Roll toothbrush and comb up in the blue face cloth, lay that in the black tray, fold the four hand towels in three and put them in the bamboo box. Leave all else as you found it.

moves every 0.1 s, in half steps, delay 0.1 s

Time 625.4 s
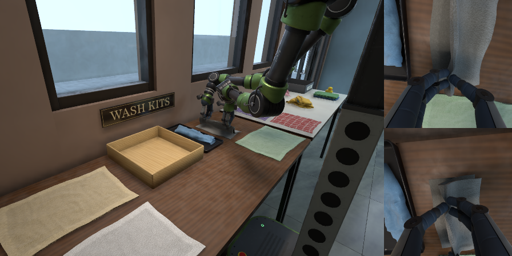C524 R525616559500600500564500577000t500492645i512506646m488507646e607542526 L556616534500600500564500577000t500511645i512494646m488496646e571553438

R481518477 L484520476
R482516475 L484520476
R483516478 L484520476
R484516479 L486518477
R483514481 L486514480
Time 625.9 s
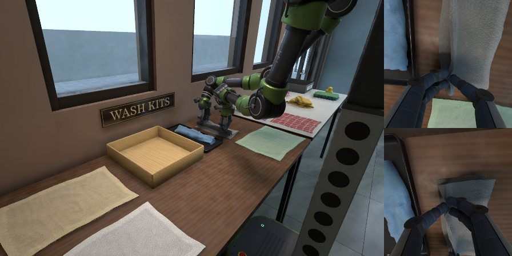C524 R521620555500600500564500577000t500492645i512506646m488507646e605541526 L552620529500600499564500577000t500511645i512494646m488496646e571553436

R487510483 L490512482
R489508487 L490510485
R494504490
hold
hold
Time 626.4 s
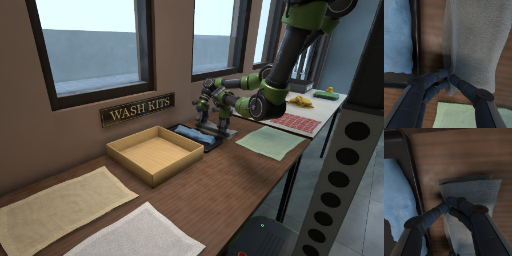C524 R519622552500600500564500577000t500492645i512506646m488507646e602539525 L550622527500600500564500577000t500511645i512494646m488496646e571554434

hold
R501500498i500478488m500478488 L501504494t500473484m500520489
R499504497t500519489i500486493m500486493 L501506494t500481490i500513493m500511493
R498506496t500499497i500504498m500503498 L500508493t500499497i500496498m500494498
R498504496t500485500i500516500m500515500 L500506496t500512500i500484500m500482500
Rt500483501i500518501m500517501 Lt500515501i500482501m500481501
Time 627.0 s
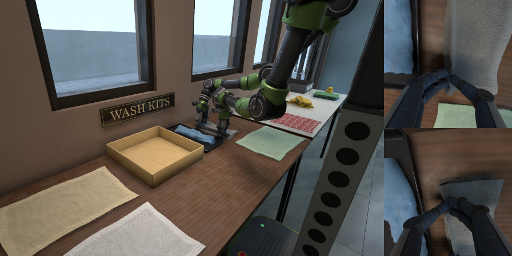C524 R518623551500600500564500577001t500491644i512508645m488509645e602539525 L549623526500600499564501577001t500511644i512492645m488493645e571554434

Rt500483501i500517501m500517501 Lt500516502i500483501m500483502
Rt500493501i500507501m500507501 Lt500507501i500493501m500492501
Rt500499500i500502500m500502500 Lm500498500
R502496497m500499500 L501496498t500499500i500501500
R501490498i500499500 L501490498m500501500
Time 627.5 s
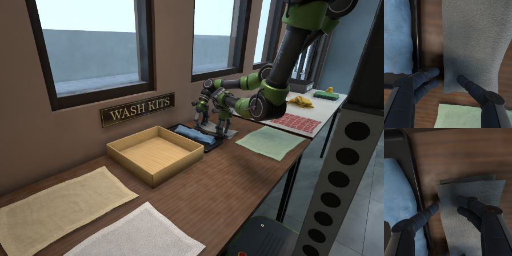C524 R518623551500600500564500577032t500475645i512524647m488524647e601539525 L549624526500600499564501577033t500525645i512476647m488476646e571554433

R501480498 L501480498
R503474499 L501474498
R504478498 L501478498
hold
hold
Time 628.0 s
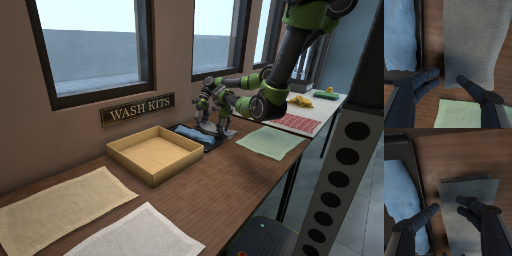C524 R518620551500600500564500577031t500475645i512524647m488524647e603540525 L549620526500600499564501577031t500525645i512476646m488477646e571554433

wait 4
R502498501 L502498501
hold
hold
hold
R512468503 L509476501
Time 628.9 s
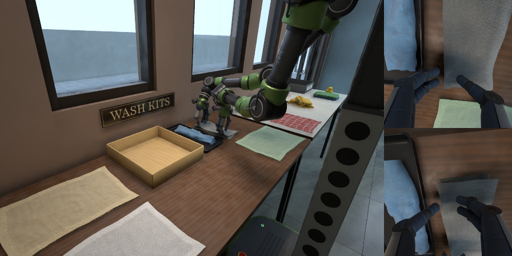C524 R518620551500600500564500577031t500475645i512524647m488524647e603540525 L549620526500600499564501577031t500525645i512476646m488477646e571554433

R527440509500502500500 L519452500502500501500
R545416515502504504500 L532432501505502503500
R559412519506504506500 L541426501508502507500
R564416522507502509500 L546430502507502509500
R562426521506502506500 L546438502507502509500
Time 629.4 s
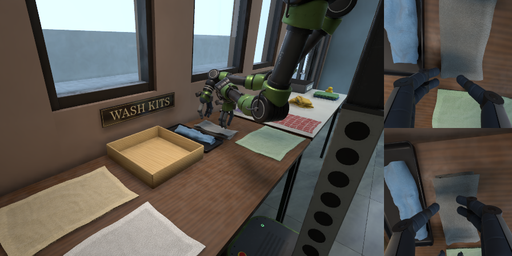C524 R526606554497600502565500576031t500475645i512524647m488524647e614547521 L555609527497600502565500576031t500525645i512476646m488477646e574555429

R543452514 L532460501
L516480500
R506494501500500500500
R500498500
hold
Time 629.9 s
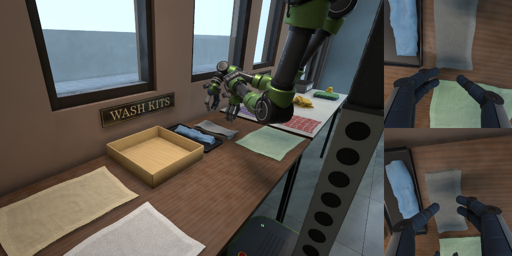C524 R532598557495600504566500575031t500475645i512524647m488524647e619549520 L560602527494600505565500576031t500525645i512476646m488477646e575555428

hold
hold
hold
hold
R501490498e497490501 L501492498e499492502
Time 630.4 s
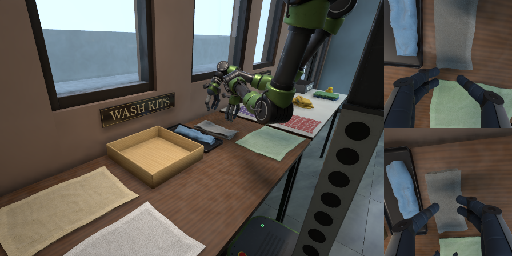C524 R532598557495600504566501575031t500475645i512524647m488524647e619549520 L560602527494600505565500576031t500525645i512476646m488477646e575555428

R501476498e497476501 L501476498e499476502
R501458498e497460501 L501458498e499460502
R501442498e497450501 L501442498e499452502
R501436498e497448501 L501438498e498448503
R501438498e497448501 L501438498e498448503
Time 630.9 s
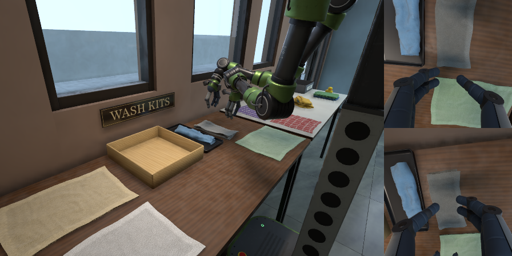C524 R532592557495600504566501575031t500475645i512524647m488524647e619543520 L560596527495600505565500576031t500525645i512476646m488477646e575550428

R501446498e497448501 L501446498e499448502
R501450498e497448501 L501450498e499448502
R501450498e497448501 L501452498e499448502
R501448498e497448501 L501450498e499448502
R501454498e500448500 L501454498e500448500
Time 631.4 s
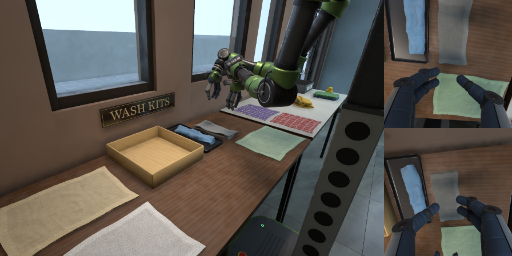C524 R532580557495600504566501575031t500475645i512524647m488524647e618532520 L560584527494600505565500576031t500525645i512476646m488477646e575538428

R501468498e500456500 L501468498e500456500
L502484497
hold
L501498498
hold
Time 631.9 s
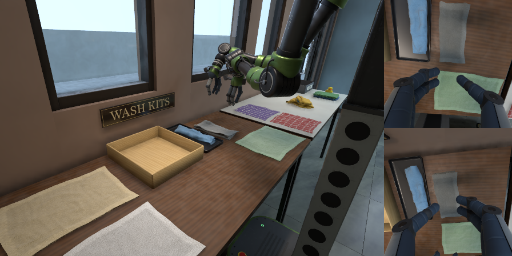C524 R532574557495600504566501575031t500475645i512524647m488524647e619524520 L560578527495600505565500576031t500525645i512476646m488477646e575530428

hold
hold
R520500493 L515502490
R538504490 L532506482
R558508488500502500500 L551510472
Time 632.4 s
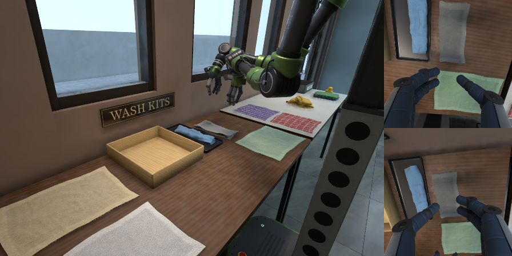C524 R534574557495600504566501575031t500475645i512524647m488524647e619524520 L561578527495600505565500576031t500525645i512476646m488477646e575531428

R569512485 L562512467
R582514484 L571516463500502500500
R592516483502502501500 L577518460
R597518481 L584520457
R600518480501502498500 L585520455
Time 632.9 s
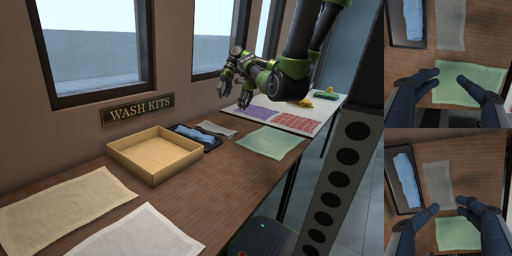C524 R550577554494600505567501575031t500475645i512524647m488524647e632529513 L575581519494600505566500575031t500525645i512476646m488477646e578532419

R600518480501502498500 L586522453500502500500
R600520480 L587522456
R600524480500502500500 L588524462
R599526482498502499500 L588528466501502498500
R596532483498504499500 L589532472499502497500
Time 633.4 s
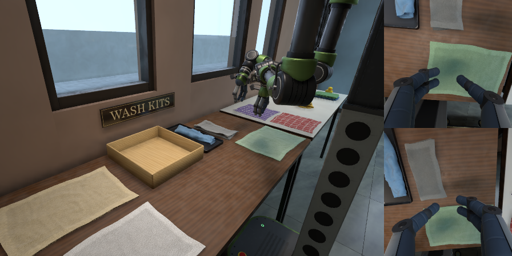C524 R572582550494600505568501574031t500475645i512524647m488524647e647532501 L594586511494600505567501575031t500525645i512476646m488477646e579532409

R596536483 L589534476499504497500
R594538484498502499500 L587534482499504497500
R591538484 L586534484502504497500
R584536485498500499500 L583532486
R575534484498502499500 L574530488500502496500
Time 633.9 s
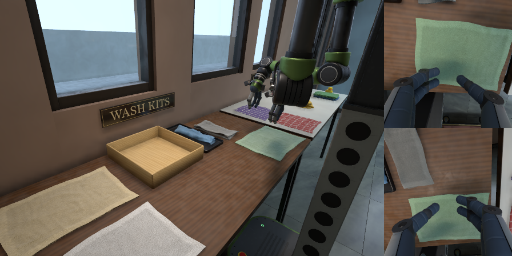C524 R593590547494600503569502572031t500475645i512524647m488524647e657531488 L613594506495600505569500573031t500525645i512476646m488477646e577531409

R564528487 L562526490499502497500
R553524490 L550522490
R532514493 L532512493
hold
R504500498
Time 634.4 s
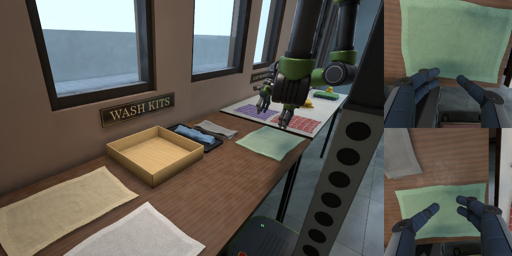C524 R605595545494600503570502572031t500475645i512524647m488524647e659529480 L625599505497600505569499572031t500525645i512476646m488477646e578532412

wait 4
L499500497
hold
hold
hold
R503506499 L506506501
R507514500498500499500 L513512505
R512522500 L520520510499500497500
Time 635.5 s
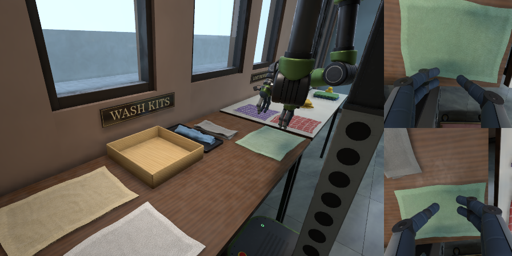C524 R605596545495600503570502572031t500475645i512524647m488524647e659529480 L625600505497600504569499572031t500525645i512476646m488477646e578532413

R514526499498498496500 L523524512
R516532500 L530528513498500496500
R518534501498498496500 L533532515
R519538500498500496500 L535534516498500496500
R519538500498500496500 L535536516498500496500
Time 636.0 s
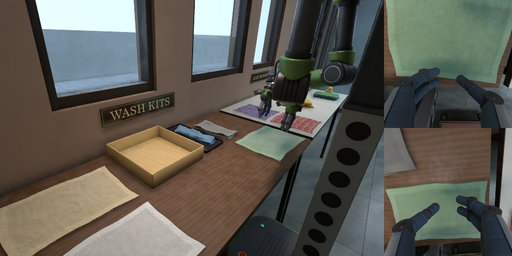C524 R608602545496600501569502572031t500475645i512524647m488524647e658529481 L631605507499600503569499572031t500525645i512476646m488477646e581532418

R519540500498500496500 L534536518
R517540499 L532536517498500496500
R514542499 L531536518
R511544497498500499500 L529536517
R508546498 L526538518
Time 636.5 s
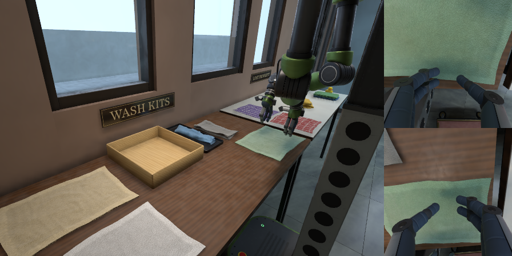C524 R612611545499600499569502572031t500475645i512524647m488524647e656530482 L638613512501600501569499572031t500525645i512476646m488477646e586531426

R507548497 L524538519
R507546497 L522536518
R505542499 L518534513
R504536498 L514532508
R502530497 L509526505
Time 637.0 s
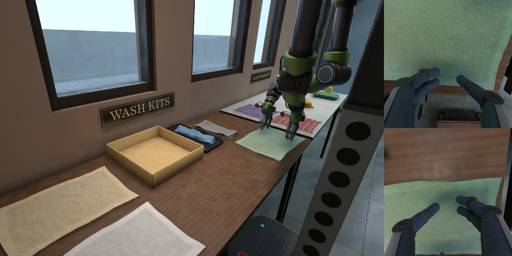C524 R613621545499600498569502572031t500475645i512524647m488524647e654530486 L643622516501600501569498572031t500525645i512476646m488477646e591528435

R500522496 L503520502
R499516497 L501516498
L499510497
hold
hold
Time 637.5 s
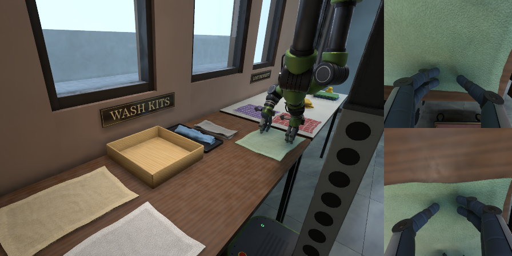C524 R614626545499600498569502572031t500475645i512524647m488524647e654531488 L644626517501600501569498572031t500525645i512476646m488477646e594527439

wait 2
R501500498 L501502498
R501502498 L501504498
R499504497 L501504498
R499504497 L499504497
R499504497 L499506497
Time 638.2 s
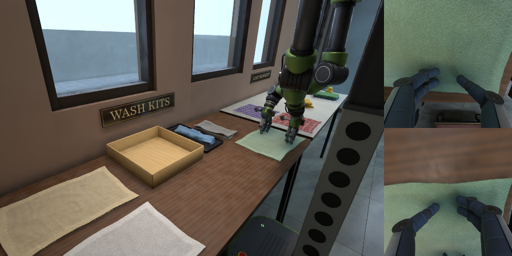C524 R614627545499600498569502572031t500475645i512524647m488524647e653531488 L644627517501600501569498572031t500525645i512476646m488477646e594527440

R501504498 L499506497
hold
hold
R499502497 Lm500500501
Li500501501
Rm500499500
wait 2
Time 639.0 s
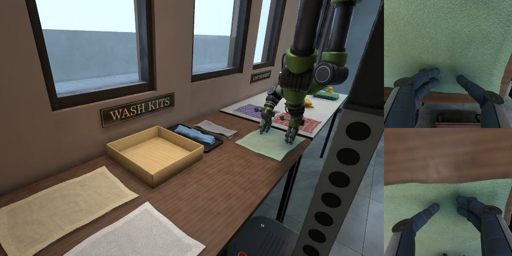C524 R614628545499600499569502572031t500475645i512523646m488524646e653531488 L644628517501600501569499572031t500525645i512476647m488477647e594527440

Rt500505500i500495500m500495500 Lt500495500i500506500m500505500
hold
R501504498 L499504497m500505500
Rt500505500i500495500m500495500 Lt500495500i500506500m500505500
Rt500505500 Lt500495500i500505500m500505500
Ri500496500m500496500 Li500505500m500505500
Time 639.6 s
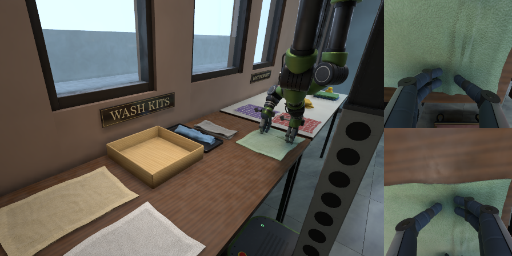C524 R614628545499600499569502572020t500481645i512518646m488518646e653531488 L644628517501600501569498572020t500519645i512482647m488482646e594527440

R499504497t500505500i500496500m500496500 Lt500495500i500505500m500505500
Rt500505500i500496500m500496500 Lt500495500i500505500m500504500
Rt500505500i500496500m500496500 Lt500495500i500505500m500504500
Rt500505500i500496500m500496500 Lt500495500i500505500m500504500
Rt500505500i500496500m500496500 Lt500495500i500505500m500504500
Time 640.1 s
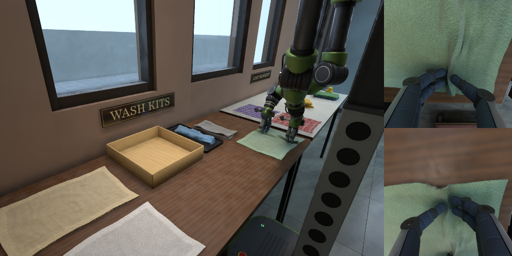C524 R614628545499600499569502572009t500488645i512513646m488514646e653531488 L644628517501600501569498572007t500512645i512488647m488488646e594527440

Rt500505500m500496500 L499506497t500495500i500505500m500504500
Rt500505500i500496500m500496500 Lt500495500i500506500m500505500
Rt500501500i500496500m500495500 Lt500499499i500502499m500505500
R501504498i500495500m500495500 L499506495t500499499m500506500
R501504498i500495500m500494500 L498504496t500496499i500504499m500502499
Ri500494499m500493499 L499504497t500485494i500511496m500509496
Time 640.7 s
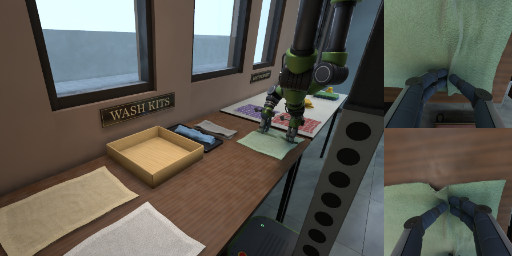C524 R614628545499600499569502572004t500490646i512510647m488511647e653531488 L644627517501600501569498572003t500511646i512490647m488491647e594527440

R499504497i500494499m500493499 Lt500475487i500519491m500517491
Ri500493499m500498499 Lt500469481i500525487m500523488
Rt500509497i500494498m500493497 L499506495
R498502496t500520490i500486493m500485492 Lm500522488
Rt500529483i500479488m500477488
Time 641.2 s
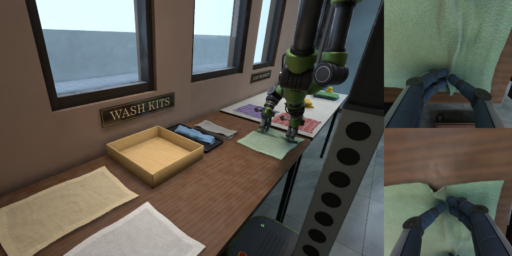C524 R614627546499600498569502572002t500488647i512507647m488508647e653531488 L645628517501600501569498572000t500509646i512491647m488492646e594527440

R499502497t500531481i500478487m500476487
R501504498 Lt500471482
hold
Rt500529482i500479489
L499506495
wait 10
R501504498
hold
hold
R498498496 L495500492
R494492494501500498500 L494492490499498502500
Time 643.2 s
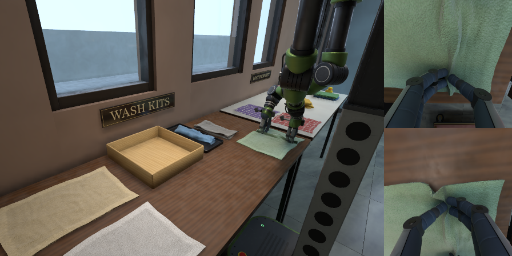C524 R614628545499600498569502572000t500490646i512506646m488507647e653531488 L645628517501600502569498572000t500509646i512491647m488492646e594527440

R492486490 L491486488
R489480487503500499500 L490480485
R487474483 L487476483
R483472481 L482474480
R482472480 L482472480
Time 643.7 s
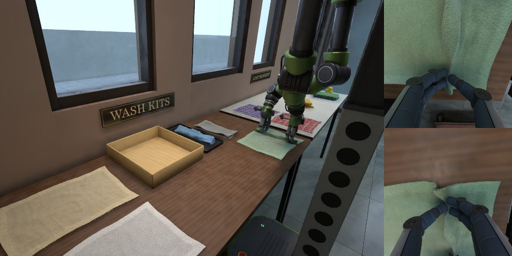C524 R612625544500600499569501572000t500490646i512506646m488507647e655530486 L643625515501600501568499573000t500508646i512491647m488492646e592528436

R482472480 L483472478
R481472477 L483472478
R481472477 L480472479
R480474479 L478474478
R481474477 L479474476
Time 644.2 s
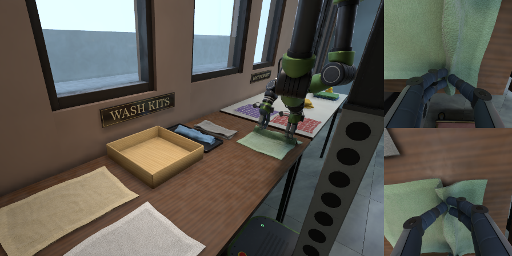C524 R608619539500600500569500573000t500490646i512506646m488507647e658530482 L639619511501600501568499573000t500508646i512491647m488492646e587530428

R479476476 L481476477
R478476475 L479476476
R477476477 L479476476
R478476475 L478478475
R478478475 L478478475
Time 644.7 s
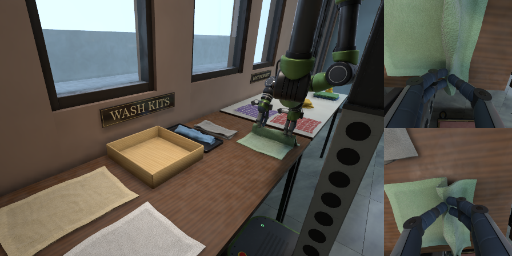C524 R603613534500600500569500572000t500490646i512506646m488507647e662529481 L634613506501600501568499573000t500508646i512491647m488492646e582531420

R478478475 L478478475
R478478478 L478480475
R478478478 L479480476
R481482477 L481482477
R482482480 L483482481
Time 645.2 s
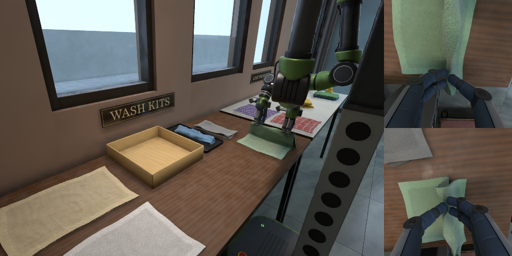C524 R599608529500600500569500572000t500490646i512506646m488507647e666528481 L629609501501600501569499573000t500508646i512491647m488492646e578532413

R485486482 L485486482
R488488486 L488488486
R492492490 L492492490
hold
L501498498
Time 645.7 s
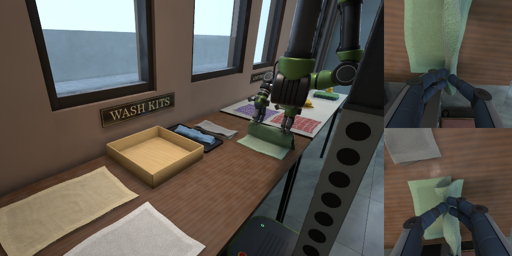C524 R595605526500600500569500572000t500490646i512506646m488507647e668528481 L626606498501600501568499573000t500508646i512491647m488492646e576531408

hold
hold
hold
hold
hold
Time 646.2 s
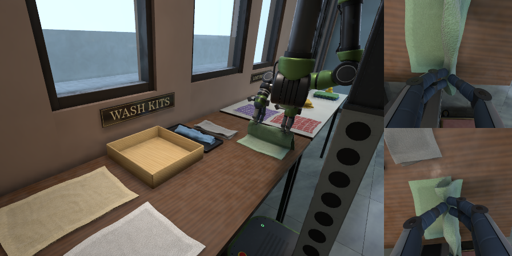C524 R595605526500600499569501572000t500490646i512506646m488507647e668528481 L626605498501600501568499573000t500508646i512491647m488492646e576531408

R496502495 L496502495
R492506490 L492506490
R488508486 L488510486
R485510482 L485510482
R482512480 L480512479
R480514479499498502500 L479514476
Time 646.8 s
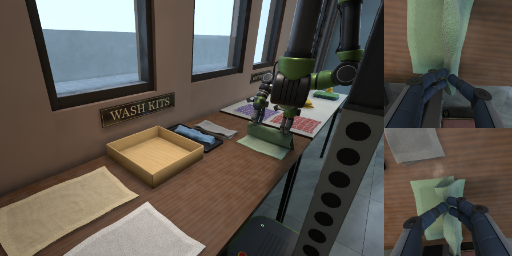C524 R593607524500600499569500573000t500490646i512506646m488507647e669528483 L624607496501600501569499573000t500508646i512491647m488492646e575531406

R478516478 L478516475498500499500
R477516477 L478516475
R478516475 L478516475
R478516475 L478516475
R478516475 L478518475
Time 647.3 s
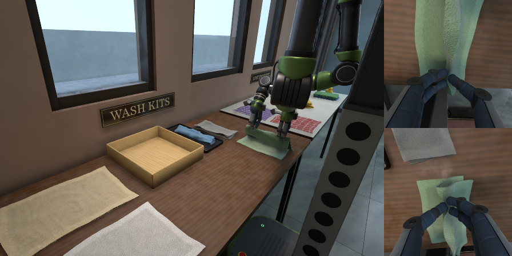C524 R589610519500600499568501573000t500490646i512506646m488507647e669529486 L619610491501600500569499573000t500508646i512491647m488492646e573531401

R478518475 L478518475
R478518478 L479520476
R478520478 L479520476
R478520478 L478520478
R478520478 L478520478
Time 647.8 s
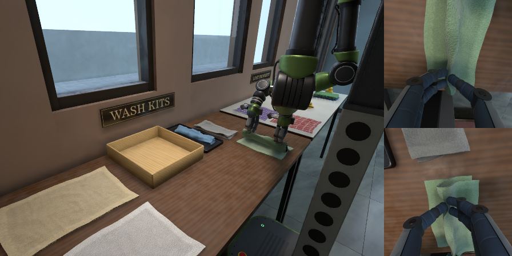C524 R584614514500600499568501573000t500490646i512506646m488507647e668529490 L614614486501600500569499573000t500508646i512491647m488492646e572530397

R480520479 L478522478
R481520477 L479522476
R478520478 L481520477
R479518476 L481520477
R482516480 L480518479
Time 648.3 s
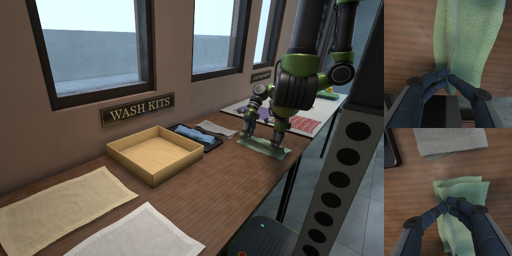C524 R579619509499600499568501573000t500490646i512506646m488507647e665530493 L609619481501600500569499573000t500508646i512491647m488492646e572529393

R483514481 L483514481
R486512485 L486512485
R489510487 L489510487
R493506491 L492506490
hold
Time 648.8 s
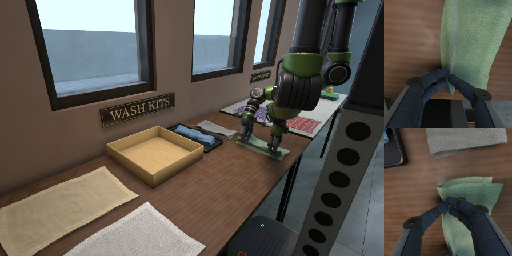C524 R575622505499600499568501573000t500490646i512506646m488507647e662531495 L605622477501600500568499573000t500508646i512491647m488492646e572528390

L499500497
hold
hold
R500502500t500526484i500482490m500479489 L501504498t500475484i500521489m500519490
R499504497t500511493i500496496m500494495 L501506498t500490493i500507495m500506496
R499506497t500492499i500512500m500510499 L501506498t500509499i500491499m500490500
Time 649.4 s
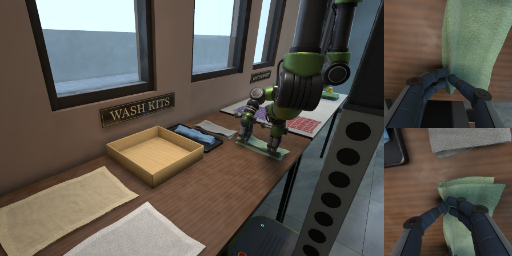C524 R575623505499600499568501573000t500490645i512506646m488507647e662531496 L605623476501600500568499573000t500509645i512491647m488492646e572528389

R499506497t500485500i500517501m500516500 L501504498t500516500i500485500m500485501
R500504500t500483501i500519501m500518501 Lt500518501i500483501m500483501
Rt500489501i500511501m500511501 L500502500t500512501i500489501m500489501
Rt500496500m500504500 Lt500504500i500496500m500496500
Rt500501500i500500501
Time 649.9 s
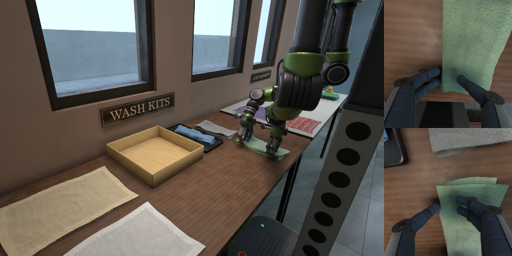C524 R575624505499600499568501573032t500474645i512524646m488524646e661531496 L605624476501600500569499573033t500526645i512476647m488476647e572528389

R501496498t500503500i500498500m500498500 L500496500t500499500i500501500
R501490498t500507498i500494499m500494499 L501490498
R501480498t500511497i500491498m500491498 L501480498
R503474499t500498500i500501500m500501500 L501474498
R503478499t500495502m500504501 L501480498
Rt500493502
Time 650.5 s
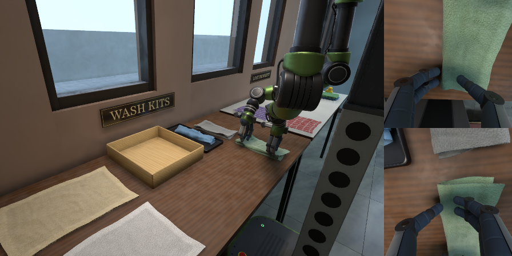C524 R575621505499600499568501573018t500483643i512518646m488518645e662531495 L605621476501600500569499573032t500525645i512476647m488476647e572528388

hold
R500500500 L502498501
hold
R500498500 L502496501
R500486500 L500486500
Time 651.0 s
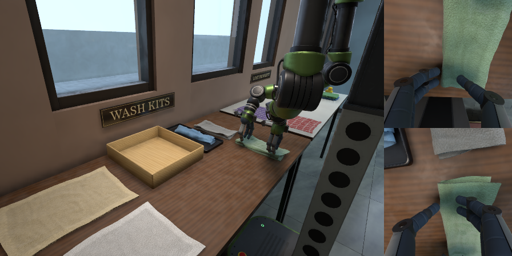C524 R575620505499600499568501573030t500476645i512523646m488523647e663531495 L605620476501600500568499573032t500525645i512476647m488476647e572528388

R497470501 L498474499
R494456499 L495460497502502501500
R490446497502502501500 L491450495
R485438491502500501500 L486444489501500503500
R481434489503498502500 L481442484500498504500
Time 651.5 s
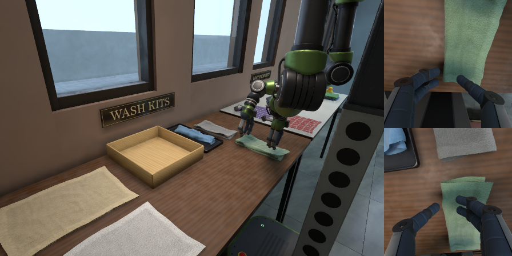C524 R573612505499600499569501573030t500476645i512523646m488523647e665530495 L604612476501600501569499572032t500525645i512476647m488476647e571527385

R478436487503498502500 L477444479501496505500
R478442487503498502500 L477448479
R479450485503498502500 L479458481502496504500
R482460487 L482466483
R489474491 L490478489
